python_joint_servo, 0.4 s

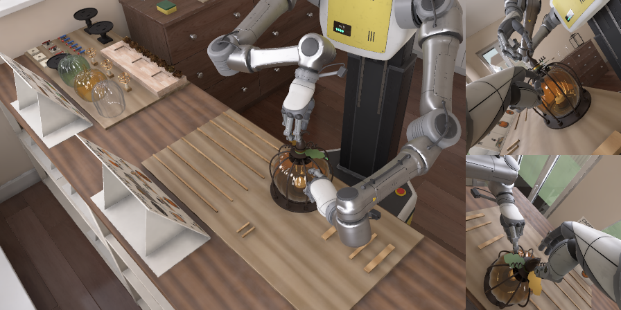R joints 70 22 -63 119 38 -108 89, 561 74 1037, 1 -1 -100, 100 10 0, 36, tips 14 24 134, 26 77 135, 6 76 135, -11 45 65. L joints 54 34 -35 50 126 -103 -94, 626 169 890, -28 -52 -81, 38 71 -59, 0, tips 27 -85 102, 31 -119 131, 5 -44 71, -11 -41 63. Torso joints 738. Base. Camera 1386 620 1903, -51 -51 -69, -63 77 -10
right.servo_j([1.213, 0.380, -1.101, 2.085, 0.670, -1.892, 1.546])
right.gripper.move(0.036)
right.move_thumb(0.014, 0.024, 0.134)
right.move_index(0.026, 0.077, 0.135)
right.move_middle(0.006, 0.076, 0.135)
right.move_ring(-0.011, 0.045, 0.065)
left.servo_j([0.941, 0.587, -0.603, 0.879, 2.200, -1.799, -1.632])
left.gripper.move(0.000)
left.move_thumb(0.027, -0.085, 0.102)
left.move_index(0.031, -0.119, 0.131)
left.move_middle(0.005, -0.044, 0.071)
left.move_ring(-0.011, -0.041, 0.063)
torso.move(0.738)
base.move(0.000, 0.000, 0.000)

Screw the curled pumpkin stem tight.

right.servo_j([1.256, 0.593, -1.078, 2.109, 0.958, -1.344, 0.882])
right.move_ring(-0.011, 0.044, 0.070)
left.servo_j([0.938, 0.592, -0.611, 0.895, 2.185, -1.785, -1.632])
left.move_thumb(0.027, -0.085, 0.103)
left.move_index(0.030, -0.099, 0.135)
left.move_middle(0.006, -0.043, 0.069)
torso.move(0.736)
